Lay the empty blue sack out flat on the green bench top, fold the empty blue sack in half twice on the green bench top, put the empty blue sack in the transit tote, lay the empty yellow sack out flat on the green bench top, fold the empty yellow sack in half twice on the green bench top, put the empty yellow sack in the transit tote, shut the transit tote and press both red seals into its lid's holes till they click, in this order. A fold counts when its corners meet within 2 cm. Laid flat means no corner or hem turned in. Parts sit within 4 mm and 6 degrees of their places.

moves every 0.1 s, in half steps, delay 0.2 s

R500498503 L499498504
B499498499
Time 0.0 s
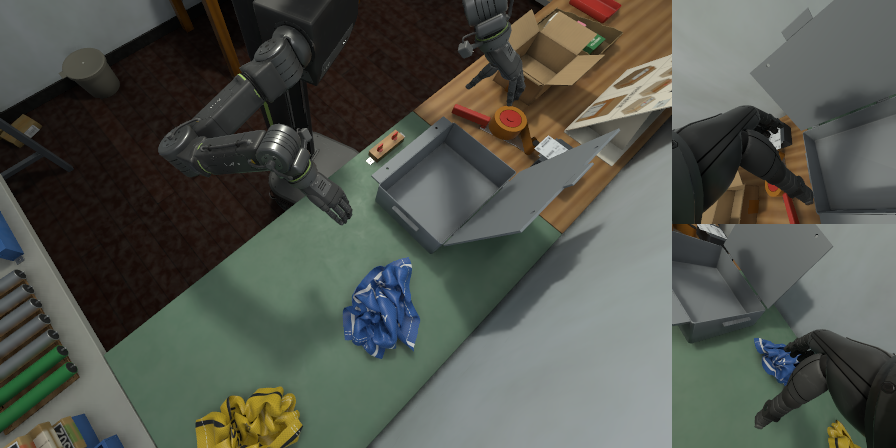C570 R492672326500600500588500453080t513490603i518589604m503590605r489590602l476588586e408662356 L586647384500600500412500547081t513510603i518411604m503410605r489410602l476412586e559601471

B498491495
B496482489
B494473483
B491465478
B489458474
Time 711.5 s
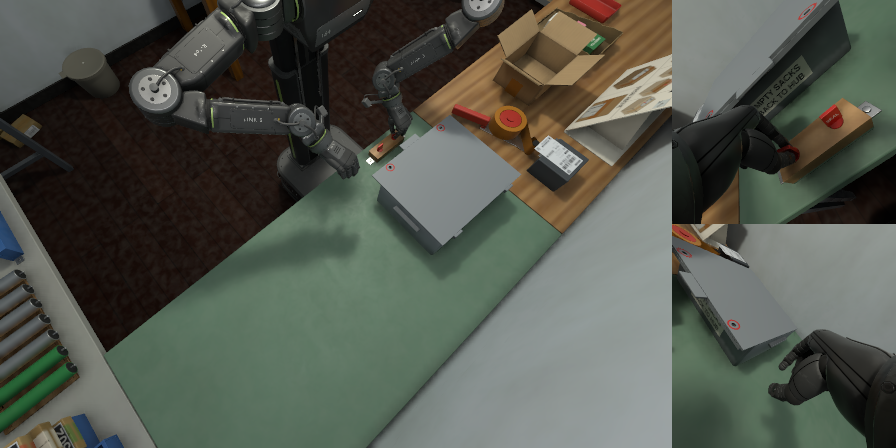C570 R504693359515599492587483453012t512522604i513556605m505537563r492534555l482533550e405632369 L546728414500600500433500575000t511468604i515456606m506463555r492466550l482467545e588637446

R513504512501504501500 L509404503i503519491m500499499r500499499l500499499e520420517
R534512530503510506500 L524386504e525398529
R559522551506518511500 L541384506e520370536
R580530566510524515500 L555390506e524368553
R588536579512528517500 L564404506t506481493i503518492r499499499l500499499e520384563
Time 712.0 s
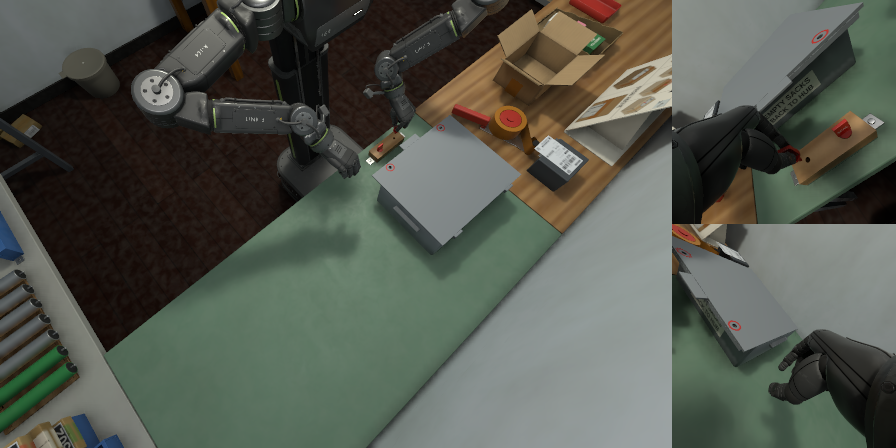C570 R506694360514599492586484452010t512523604i513555605m505536563r492534555l482533550e407633367 L547716414500600500433500575000t511469604i515458605m506462553r492466548l482466543e590628448

R586538589510530515500e680540443 L565420502e524418573
R575540600507528513500e678548463 L561442497e528450572
R566542611506524508500e684534480 L554464493
R556546618506522506500e715476493 L552482489
R549548617504522504500e752418518 L551492485t506480492i503516493r500499500e519500538
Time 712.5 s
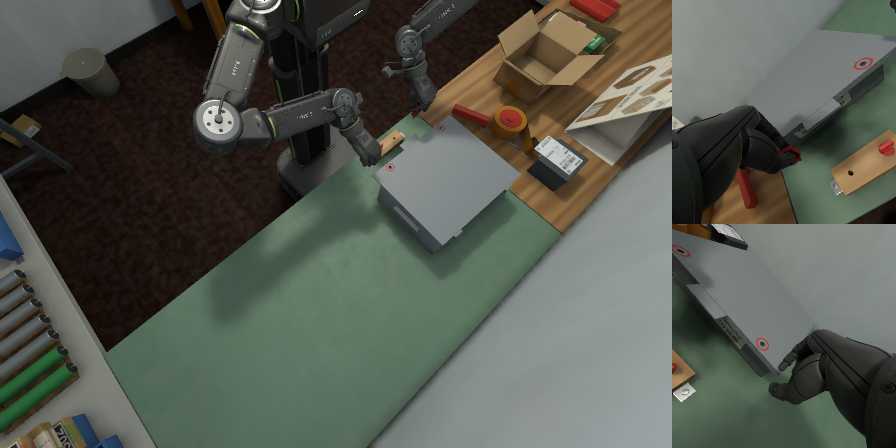C570 R520700373504600498578495438010t512523604i513555605m505536563r492534555l482533550e438639354 L558699414500600500433500575000t512470605i514458605m506462553r491465547l482465543e595607460

R540554605501518504500e753404546 L565498479e529522550
R531562591497514503500e719434570 L583504472e541548564
R520558572e657472568 L583506474e538556562
R511538546e591494546 L559504482e528542546
Re540496522
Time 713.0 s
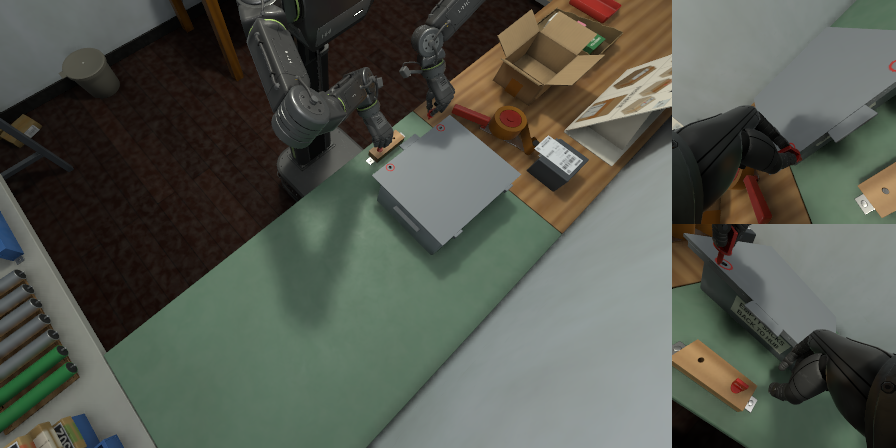C570 R532712396501600501567500426010t512523604i513555605m505536563r492534555l482533550e482631357 L571696410500600500434500575000t512470605i514458605m506462553r491464547l482465542e601608470

hold
hold
hold
R499500501 Lt507479492
hold
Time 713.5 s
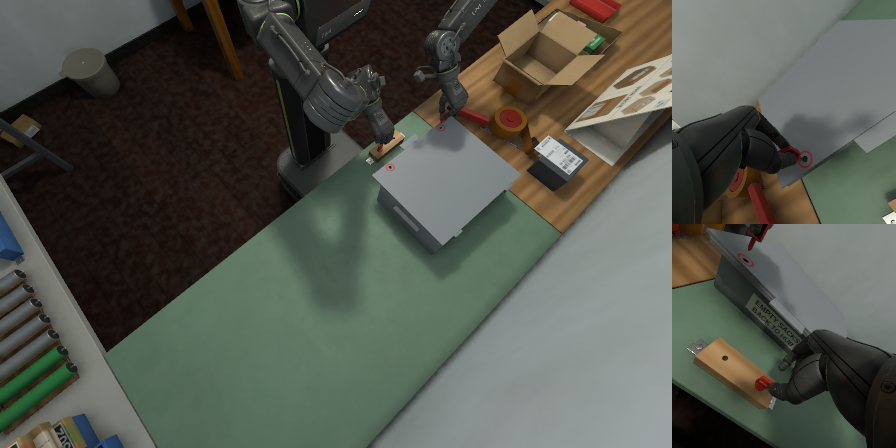C570 R533717402500600500566499425010t512523604i513555605m505536563r492534555l482533550e494630363 L578697407500600500434500575000t512470605i514458605m506462553r491464547l482465542e604614476

hold
R497500500
hold
hold
hold
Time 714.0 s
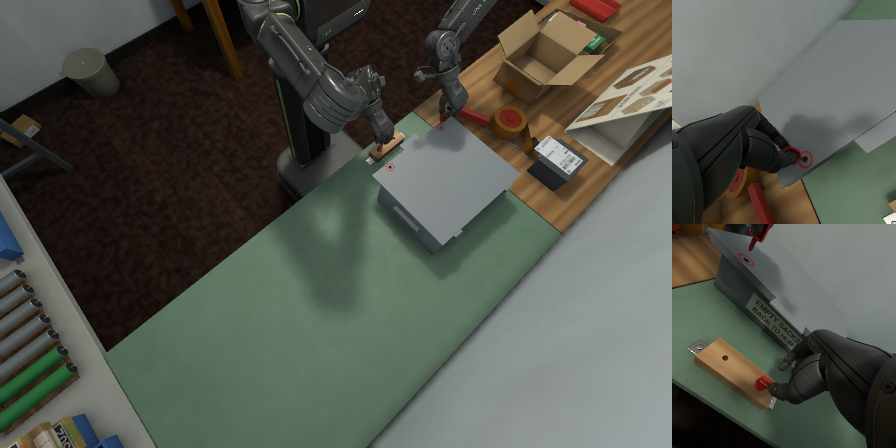C570 R533717402500600500566500425010t512523604i513555605m505536563r492534555l482533550e494630363 L578697408500600500433500575000t513470605i514458605m506462553r491464547l482465542e604614476

R497516500 L503508500
R499530499 L506516497
R497540497 L506524497
R497538500 L503526497e503528494
R497534500 L500526500e504534499
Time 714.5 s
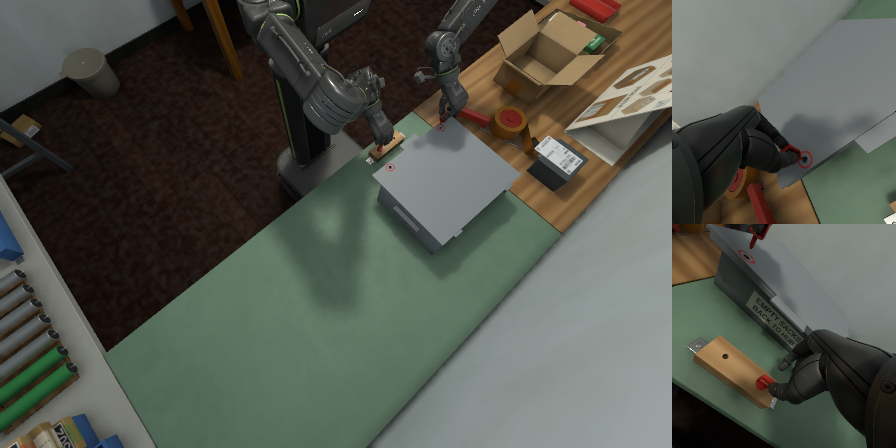C570 R533719402500600500566500425010t512523604i513555605m505536563r492534555l482533550e494631363 L579698407500600500433500575000t514470605i514458605m506462553r491464547l482465542e604614476

R496532501 L499524501e506538503
R499528501500500500500 L499524501e504534501
R499522501 L499524501
R499514501 L499526501t504479491i503515493
L497524500
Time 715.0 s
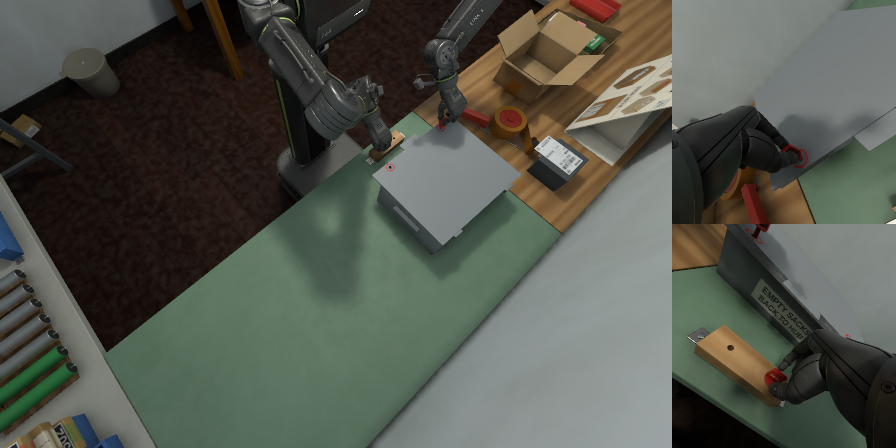C570 R533725402500600500566500425010t512523604i513555605m505536563r492534555l482533550e495637364 L579703407500600500433500575000t514470605i514458605m506462553r491464547l482465542e605620475

hold
L497510500
hold
hold
hold
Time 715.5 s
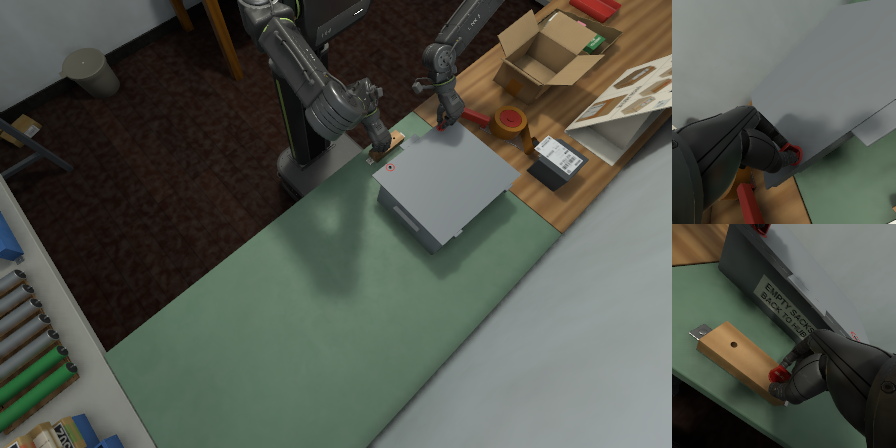C570 R533728402500600500566500425010t512523604i513555605m505536563r492534555l482533550e495639364 L579706407500600499433500575000t514468604i514456606m506462553r491464547l482465542e605623475

R499500499
R499500496
hold
Lt503480492i503517493
hold
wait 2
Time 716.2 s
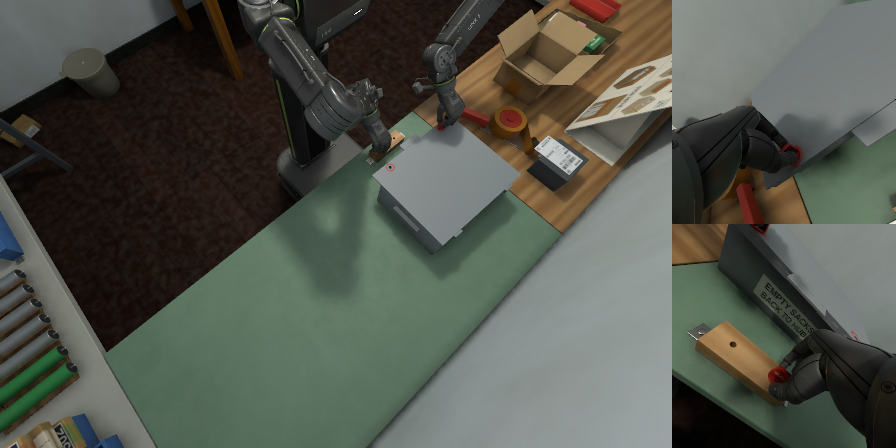C570 R533728401500600500566500425010t512523604i513555605m505536563r492534555l482533550e494638364 L579706407500600499433500575000t514468604i514457606m506462553r491464547l482465542e605623475

Rt500505500i500495500 L497500500
L497494500
Rt500505500i500495500 L497492500
Rt500505500i500494500 L497492500
Rt500504500
Rt500505500i501494500
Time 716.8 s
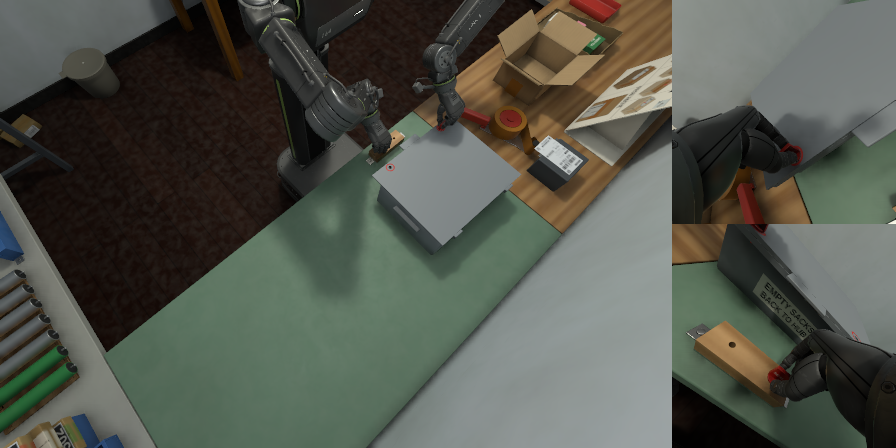C570 R533728401500600500566500425004t512527605i513551605m505536563r492534555l482533550e494638364 L580706407500600500433500575000t514469605i514457606m506462553r491464547l482465542e605623475

Rt500505500i501494499
Rt500502500i500497500
R497500500t501507497i501492497m500500499 Lt503479491
Rt502514494i503486494m500500497r500500498l500500498
Rt502518492i503481491
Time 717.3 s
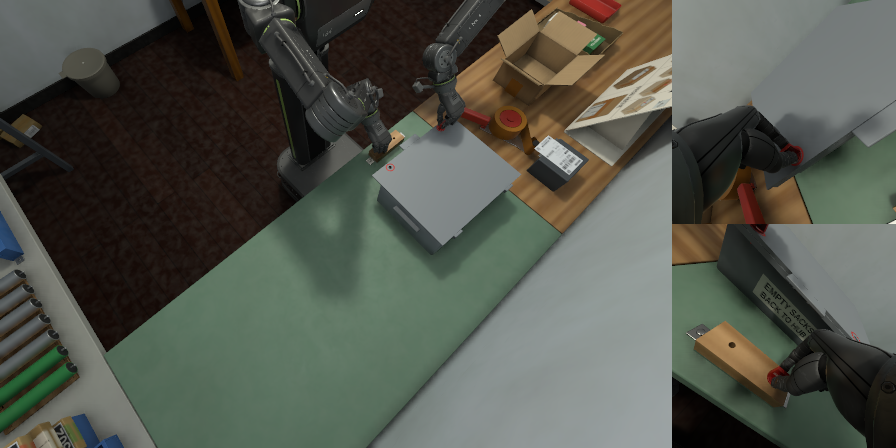C570 R533728401500600500566500425000t512531605i514546606m505536563r492534555l482533550e494638364 L580706407500600500433500575000t514469605i515457606m506462553r491464547l482465542e605623475

Ri503483492m500500497r500500497
Ri501482492m500500497l500500498
Rt504517493r500500498
Rt505517493i503483492m501500497r500500498l501500498
hold
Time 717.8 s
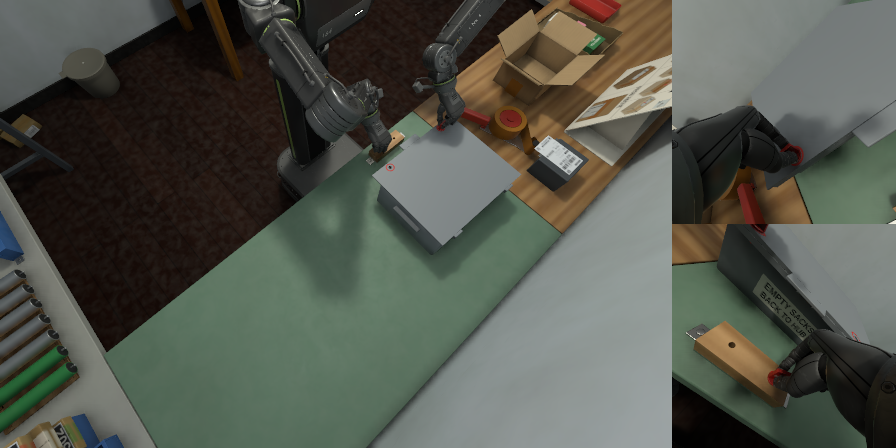C570 R533728401500600500566500425000t511533604i514544605m505537559r492534553l482533548e494638364 L580706407500600500433500575000t514469605i515457606m506462553r491464547l482465542e605623475

R496498501m500500497r500500498l500500498
R494498503
Rt505517493m500500498r500500498l500500498
hold
hold
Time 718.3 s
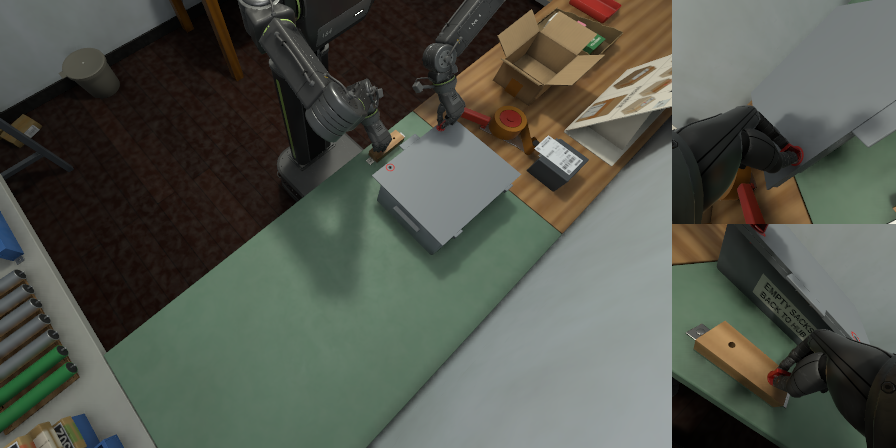C570 R533728401500600500566500425000t511533604i515544605m505537555r492533550l482533545e494638364 L580706407500600500433500575000t514469605i515457606m506462553r491464547l482465542e605623475

R497480503t505517493i502482492m500501499r500501499l500501499e503482500 Lt501489496i501509497
R497460503e500468497 Lt500499500i500499500
R497442503e497450492 L497496500t500501500
R496434499 L497494500t500501500i500498501
R497428492t506517493r499501499l500501499 L497488500t501501499i500497500
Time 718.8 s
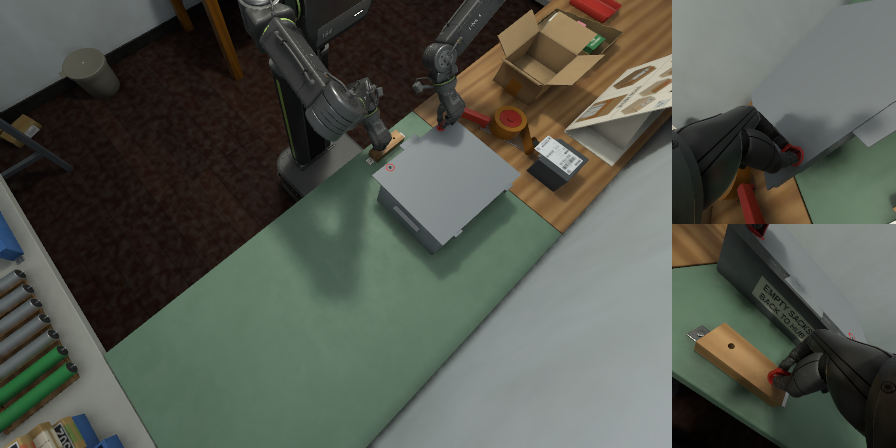C570 R533726401500600500566500425000t512533604i515545606m506537553r492534548l482534543e495637364 L580706407500600500433500575000t514470605i514457606m506462553r491464547l482465542e605623475

R497420480 L497476503t501502499i500497500
R495406459e446412476 L497456503t500508499i499490499m500501503r500502502l500501503e499468507
R495398439e425396472 L499436510t499510500i498487500m500500505r500503503
R498404415e405400472 L499426530501506499500t499506500m500500505r500501505l501502505
R507420395e398414476 L501426557503516500500t499502500i499495500r500500504l500501502
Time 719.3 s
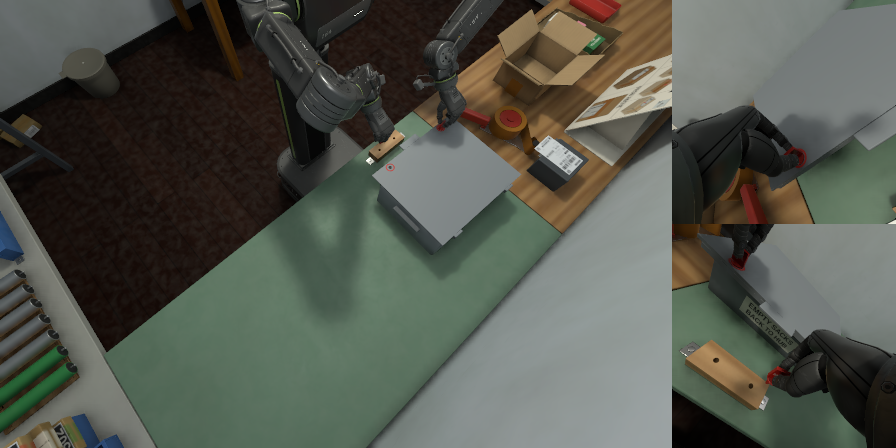C570 R533713400500600500566500425000t512533604i514544606m505538553r491535547l482535543e490625361 L579703407500600500434500575002t514473604i514454606m506462553r491464547l482465542e605621476

R518450381e396456475 L503436589503526500500r500500503e516484627
R526474378e405500475 L505448605501532501500m499500502l500500501e516510660
R522490408e432522479 L503468586500526500500t500499500r500500502e508524630
R513496446 L502484552r500500502
L499494521m500500501l501500501
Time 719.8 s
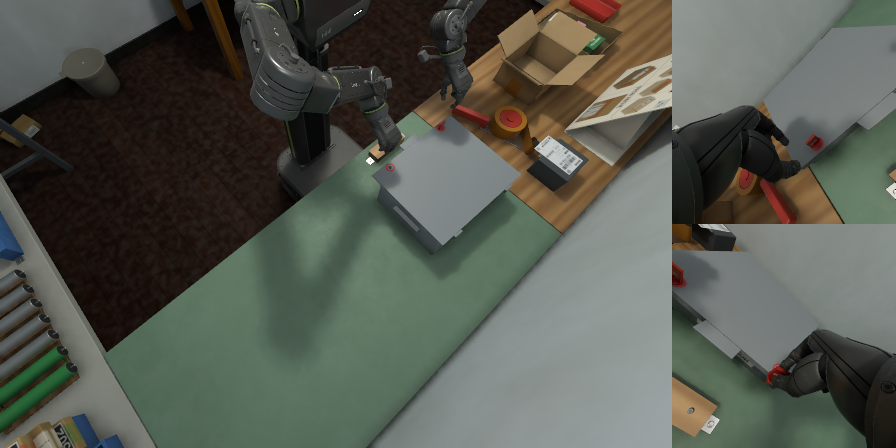C570 R534697379500600500566500425000t513533604i514544606m505538553r491535547l482535542e471611356 L580689418500600500442500581015t513480604i513443605m506462559r492466553l481467547e608614494

Lm500500501r500500501l500500501
Lr500500501l500500501
Lm500500501l500500501
hold
Ll501500501
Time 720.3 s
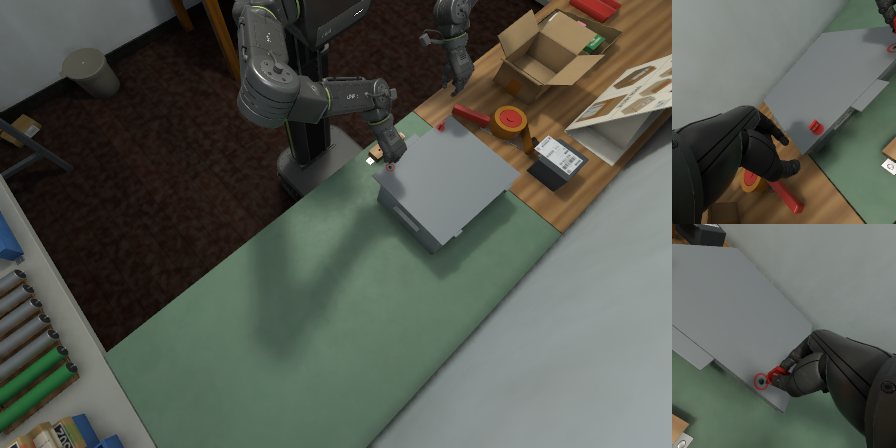C570 R536697372500600500566500425000t513533604i514544606m505538553r491535547l482535542e466613354 L581687424500600500448500585014t513479604i513442605m505462561r492466555l482467549e608616504

R500500503 Lm500501501
R500500503
hold
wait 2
R499500501499504499500
R499502501497510494500
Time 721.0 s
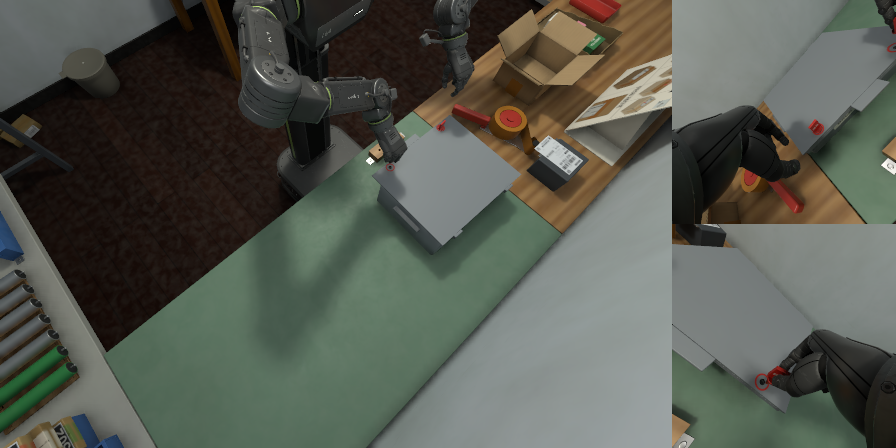C570 R536697372500600500566500425000t513533604i514544606m505538553r491535547l482535542e466613354 L581687424500600500448500585013t513479604i513442605m505464562r492466556l482467550e608616504

R499504501496514493500
R499506501496516490500t506517493r500501500
R499508501496516490500
R499506501494516492500
R500506500494516492500
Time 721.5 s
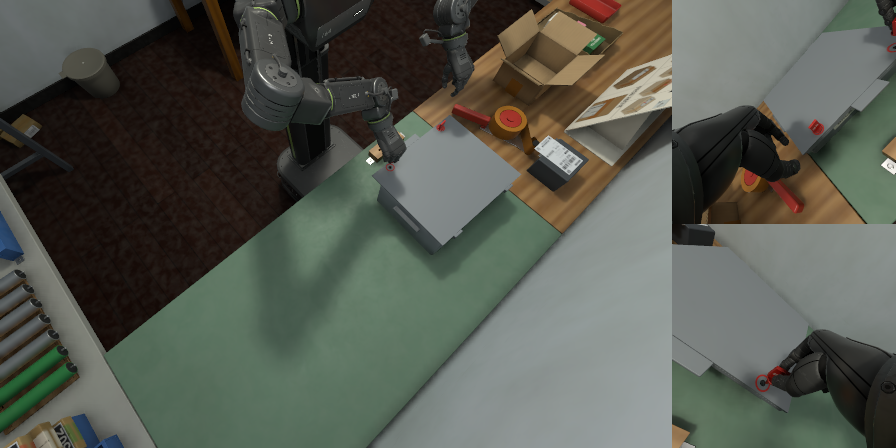C570 R536697372503600498562497421000t513533604i514544606m505538553r491535547l482535542e467615354 L581687424500600500448500585013t513479604i513442605m505464562r492466556l482467550e608616504

R499506501494514492500
hold
R499502501499506496500
hold
hold
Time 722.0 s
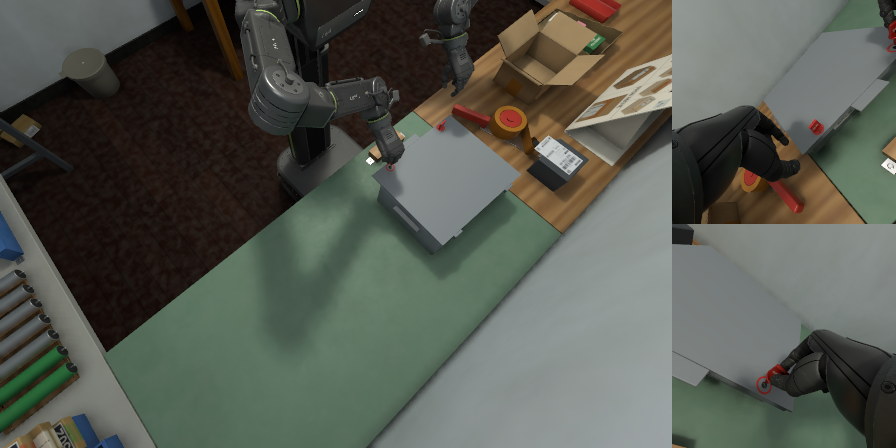C570 R537699372508599494553490416000t515532604i514544606m505538553r491536547l482535542e470618354 L581687424500600500448500585013t513479604i513442605m505464562r492466556l482467550e608616504

hold
Rt502517493
hold
R497500500
R497500497
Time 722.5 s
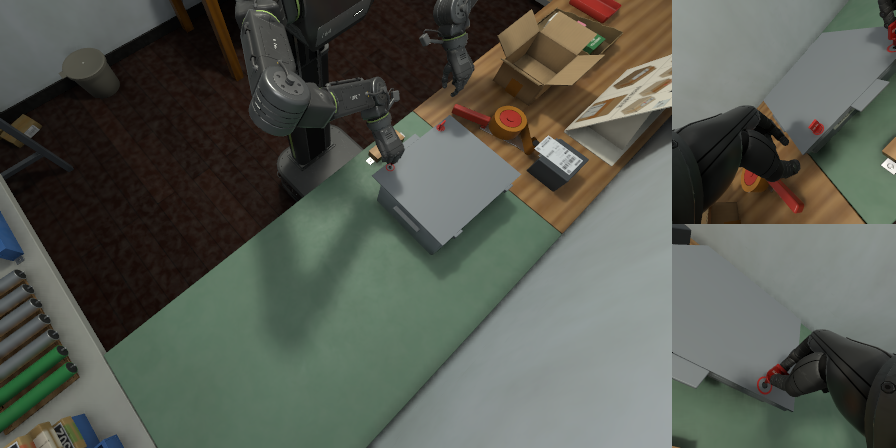C570 R537699372509599494552490415000t515532604i514544606m505538553r491536547l482535542e470619354 L581687424500600500448500585013t513479604i513442605m505464562r492466556l482467550e608616504

hold
hold
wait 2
R499502501500496500500
R499506501500494500500
R497510500500490500500t501517493
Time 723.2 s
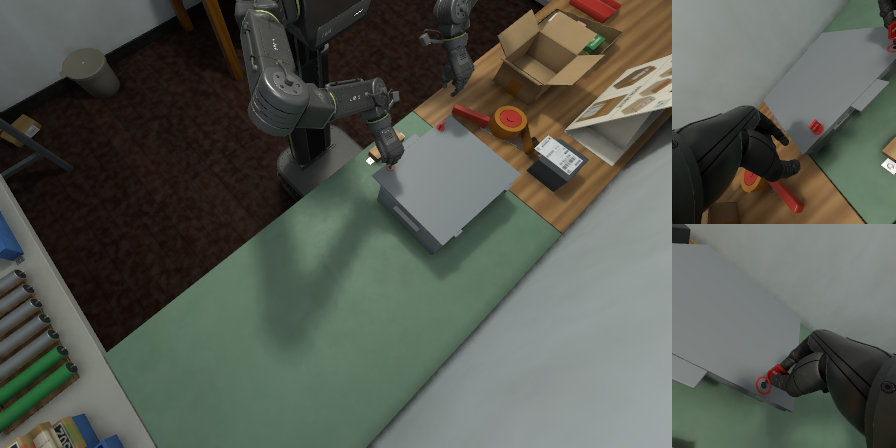C570 R537699371509599494552490415000t515532604i514544606m505538553r491536547l482535542e469619354 L581687424500600500448500585013t513479604i513442605m505464562r492466556l482467550e608616504

R497510500500488500500
R497510500500488500500e497498500
R497510500500490500500
R497506500500492500500
hold
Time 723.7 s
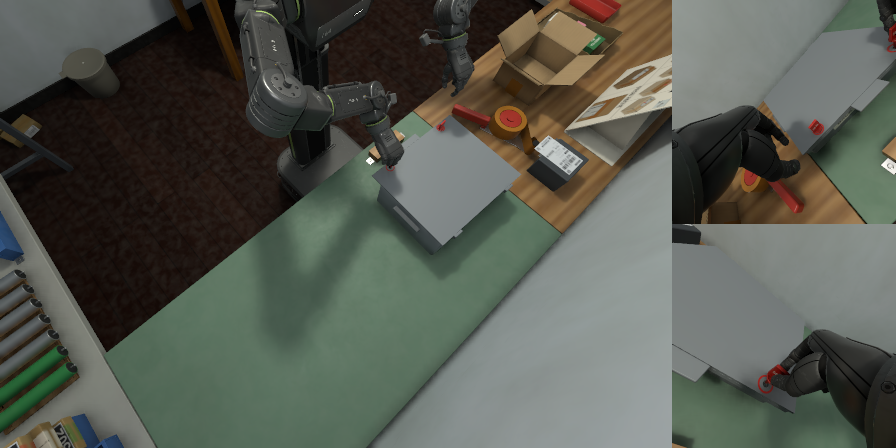C570 R537701371509599495557490418000t514532604i514544606m505538553r491536547l482535542e468620354 L581687424500600500448500585013t513479604i513442605m505464562r492466556l482467550e608616504

hold
hold
R499504501500498500500
R499506501501494501500
R499508501503492503500
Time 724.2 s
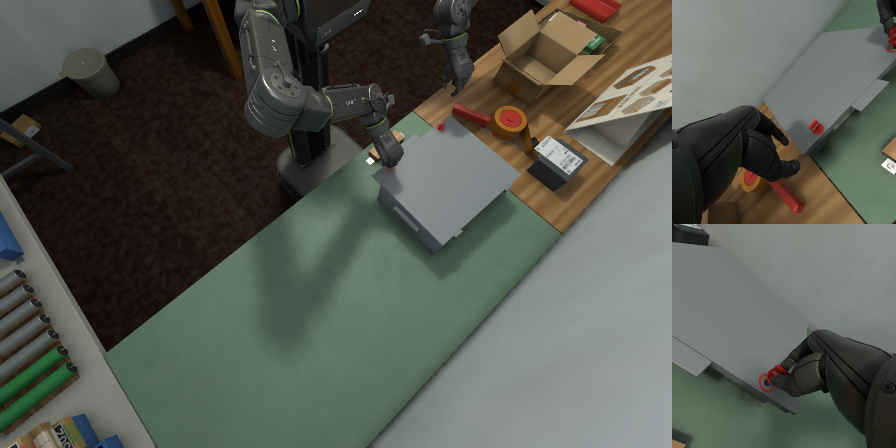C570 R536702371509599495560491421000t514532604i514544606m505538553r491536547l482535542e468619354 L581687424500600500448500585013t513479604i513442605m505464562r492466556l482467550e608616504

R500508500503490503500e487512496
R499512499503492503500e487520496
R499516499503492503500e487526496
R497520500e490526496
R499520501e499524499
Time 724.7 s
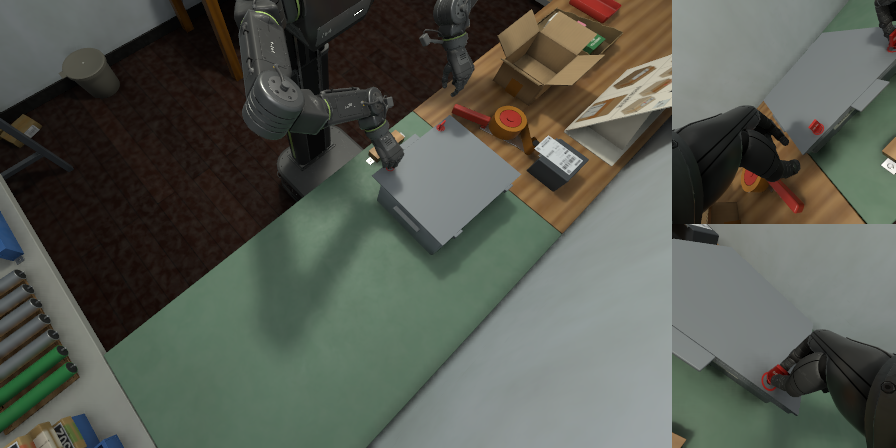C570 R537704371507600497564493424000t514533604i514544606m505538553r491536547l482535542e467621353 L581687424500600500448500585013t513479604i513442605m505464562r492466556l482467550e608616504

R497516503e503516500
hold
hold
hold
R500500500
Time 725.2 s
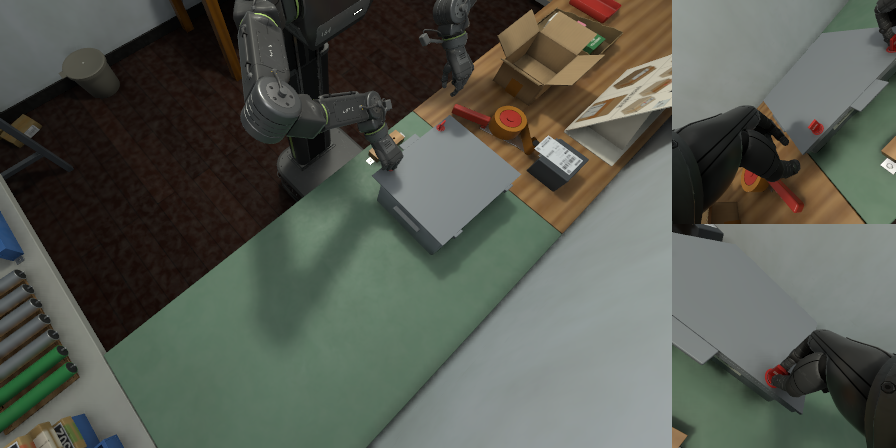C570 R536706371507600498566494425000t514533604i514545606m505538553r491536547l482535542e465624353 L580687425500600500448500585013t513479604i513442605m505464562r492466556l482467550e608616504

R500492500
hold
R499492501
hold
hold
Rt501513495i502486494
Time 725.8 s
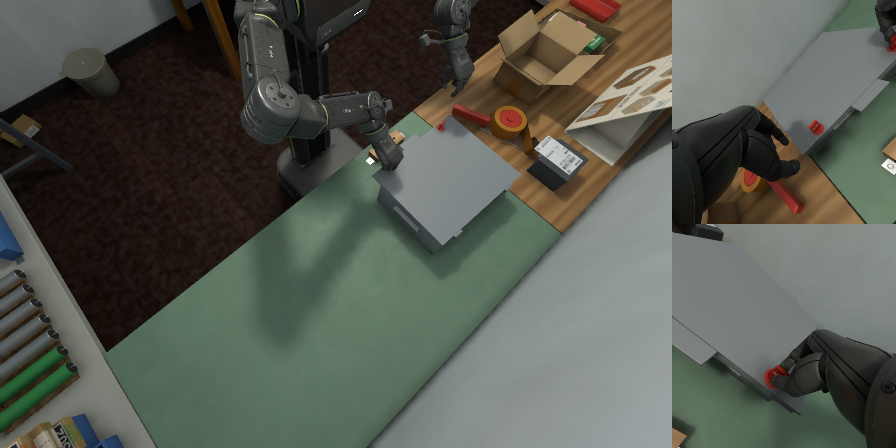C570 R536706371507600498566494425000t514532604i514544606m505538553r491536547l482535542e465624353 L581687424500600500448500585013t513479604i513442605m505464562r492466556l482467550e608616504

Rt500504499i500495499
Rt500499500i500501500
Rt500499500i500501500
Rt500498500i500502500
Ri500505500
Rt500495499i499510500m500500501r500499501l500499501
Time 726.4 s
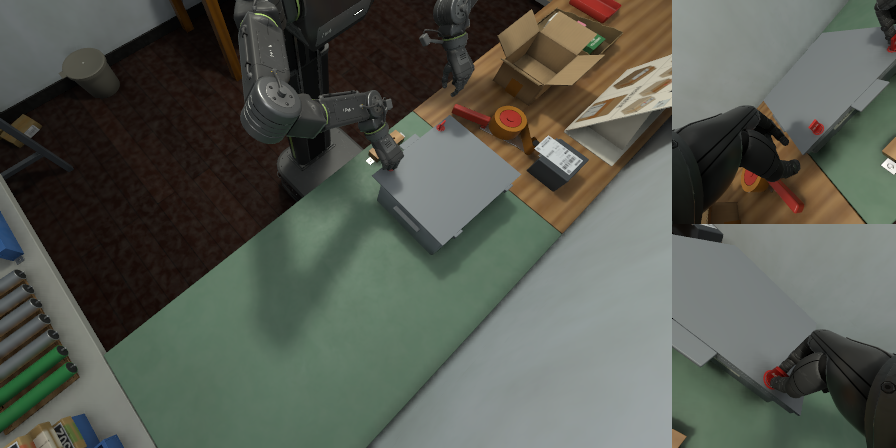C570 R537705371507600498566494425000t513530605i514545606m505538553r491536547l482535542e465623353 L581687424500600500448500585013t513479604i513442605m505464562r492466556l482467550e608616504

Rt500490500i499517499m500499505r500498503l501498502
Rt500492500m500500505r500499505l500499503
Ri499505499m500500503l501498504
Rt499499500m500500505r500500502l500499505
Rr500500502
Rm500500502
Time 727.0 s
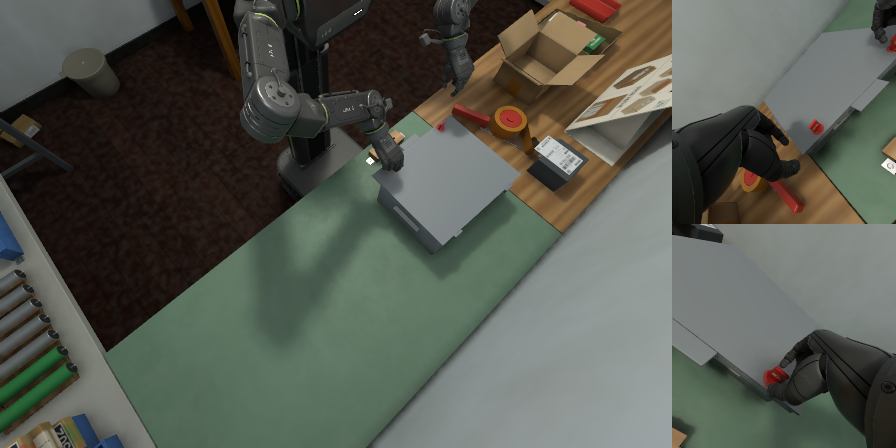C570 R536705371507600498566494425015t513521605i513561605m505537558r491534551l482533545e465623353 L581687424500600500448500585013t513479604i513442605m505464562r492466556l482467550e608616504

Rm500500502r500500502
R499496501r500500502l501500501
R499478501
R497454500
R483426497500494503500r500500501
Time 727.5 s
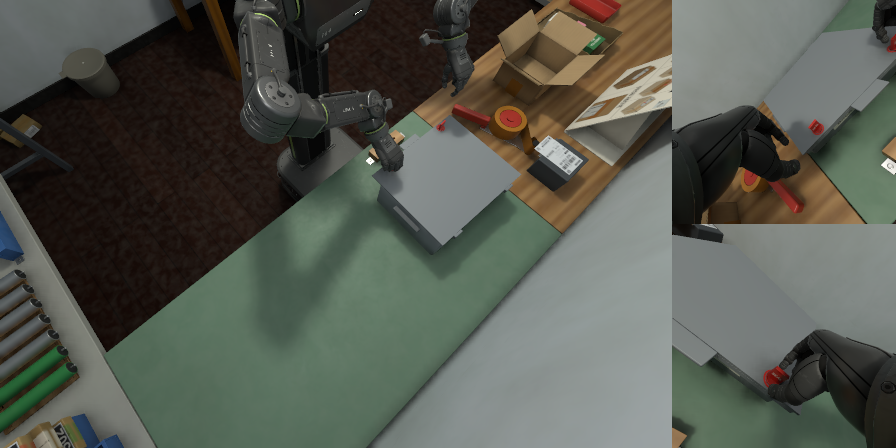C570 R536705371507600498566494425014t512521605i513558605m506537562r491534554l482532550e465623353 L581687424500600500448500585013t513479604i513442605m505464562r492466556l482467550e608616504

R463410492500488506500e419452497
R430414486502474510500e371470501
R409430482502466513500e343498507
R422456486503470511500e371510509
hold
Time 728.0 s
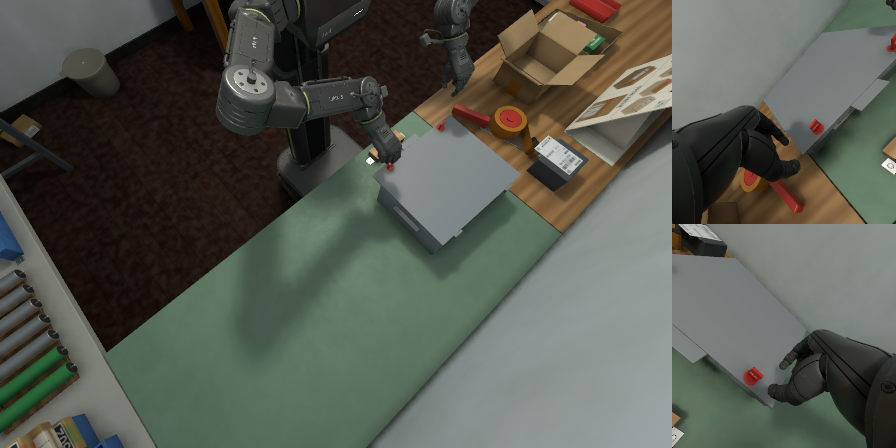C570 R530691370504600499571496430014t512521605i513558605m506537562r492534555l482532550e455616353 L581687425500600500448500585013t513479604i513442605m505464562r492466556l482467550e608616504

hold
hold
R501498501500500500500
R499498501
hold
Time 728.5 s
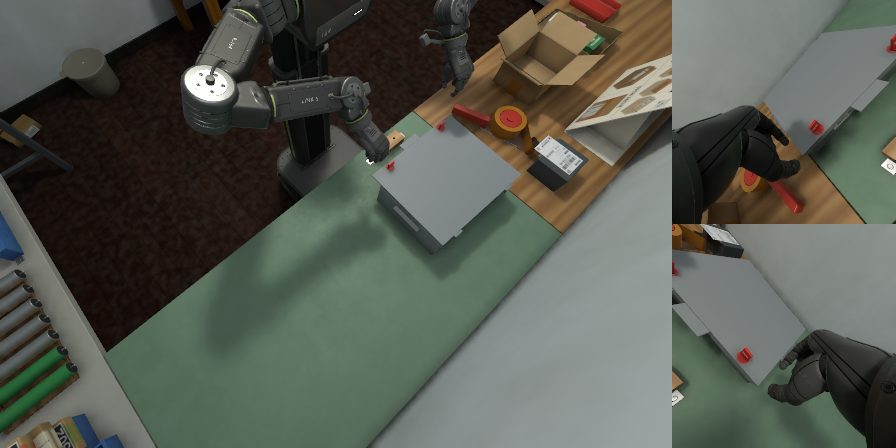C570 R522687368500600500579501438014t512521605i513558605m506537562r492534555l482532550e438618354 L581687424500600500448500585013t513479604i513442605m505464562r492466556l482467550e608616504

hold
hold
hold
hold
hold
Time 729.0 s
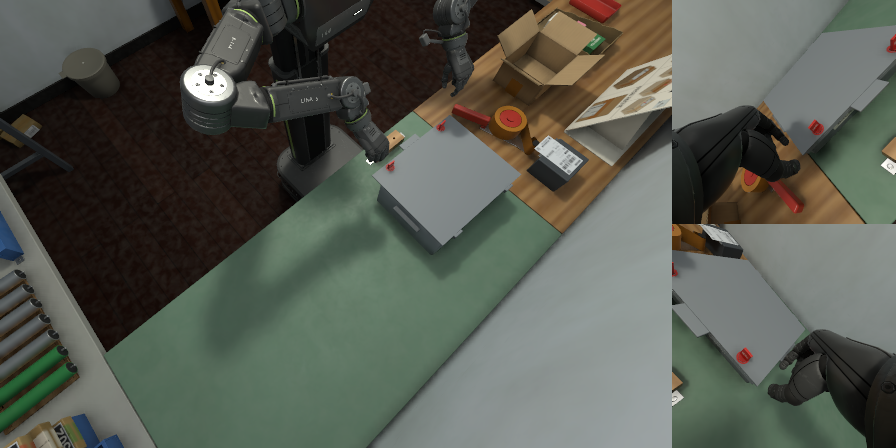C570 R522687368500600500578500438014t512521605i513558605m506537562r492534555l482532550e438618354 L580687424500600500448500585013t513479604i513442605m505464562r492466556l482467550e608616504

hold
hold
hold
hold
hold
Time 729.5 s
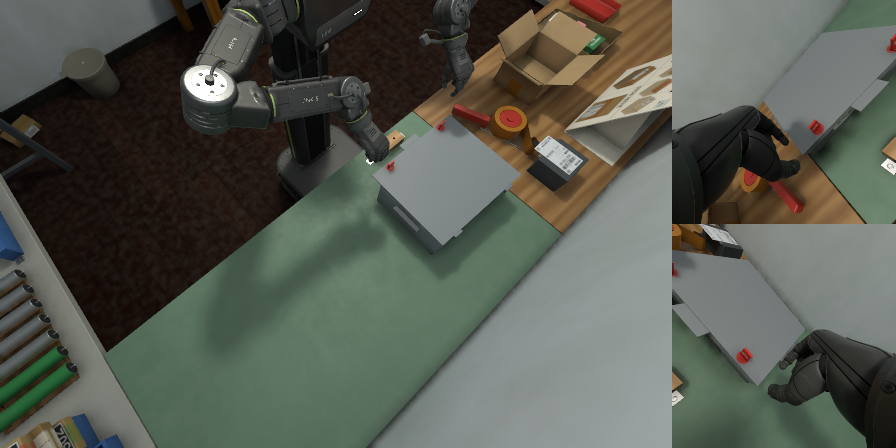C570 R522687368500600500578500438014t512521605i513558605m506537562r492534555l482532550e438618354 L581687424500600500448500585013t513479604i513442605m505464562r492466556l482467550e608616504

done
